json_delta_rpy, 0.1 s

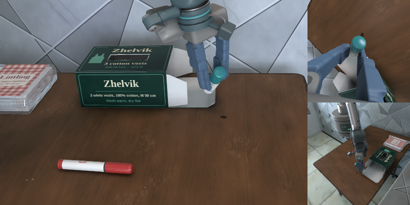R 735 153 70, 19 0 -98, -98 10 -19, 24. Camera 255 -423 443, 45 75 -48, 83 -55 -8

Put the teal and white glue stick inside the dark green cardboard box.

{"arm": {"position": {"x": 4.1, "y": 5.8, "z": -0.7}, "rotation": {"roll": 3.6, "pitch": 0.2, "yaw": -2.3}, "grip": 0.11}}
